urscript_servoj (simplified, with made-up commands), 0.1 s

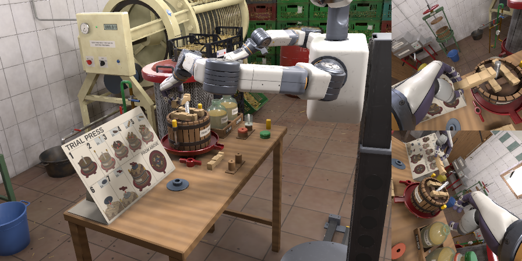R joints 90 74 -81 131 -116 52 -154, 508 -215 1088, 34 0 -94, 76 59 28, 32, tips 15 23 125, 24 70 125, 7 70 125, -10 40 66, -22 39 59. L joints 104 40 -102 97 74 -52 64, 639 97 1066, 2 -26 -97, -99 11 -5, 19, tips 15 -28 124, 24 -62 125, 6 -63 125, -10 -43 56, -22 -41 51. Torso joints 698. Base. Camera 25 1417 1530, 35 -86 -38, -93 -35 -7
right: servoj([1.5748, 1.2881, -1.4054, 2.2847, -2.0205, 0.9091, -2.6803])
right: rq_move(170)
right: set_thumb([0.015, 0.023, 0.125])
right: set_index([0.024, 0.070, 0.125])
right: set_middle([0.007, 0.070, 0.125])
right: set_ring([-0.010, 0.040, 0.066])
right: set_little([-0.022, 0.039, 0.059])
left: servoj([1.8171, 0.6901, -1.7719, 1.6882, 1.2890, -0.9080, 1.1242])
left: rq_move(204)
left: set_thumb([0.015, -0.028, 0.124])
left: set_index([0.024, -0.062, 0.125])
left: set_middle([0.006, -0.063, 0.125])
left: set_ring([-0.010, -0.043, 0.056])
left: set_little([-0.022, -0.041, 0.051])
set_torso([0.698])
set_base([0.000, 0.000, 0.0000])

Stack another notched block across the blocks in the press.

right: servoj([1.5741, 1.2896, -1.4057, 2.2840, -2.0192, 0.9064, -2.6819])
right: rq_move(169)
right: set_thumb([0.016, 0.023, 0.125])
right: set_middle([0.006, 0.070, 0.125])
right: set_ring([-0.010, 0.040, 0.065])
right: set_little([-0.021, 0.039, 0.059])
left: servoj([1.8030, 0.5351, -1.7328, 1.4912, 1.3466, -0.9156, 1.0571])
left: rq_move(243)
left: set_thumb([0.016, -0.044, 0.119])
left: set_index([0.023, -0.054, 0.123])
left: set_middle([0.006, -0.055, 0.122])
left: set_little([-0.021, -0.041, 0.051])
set_base([0.000, 0.000, 0.0001])
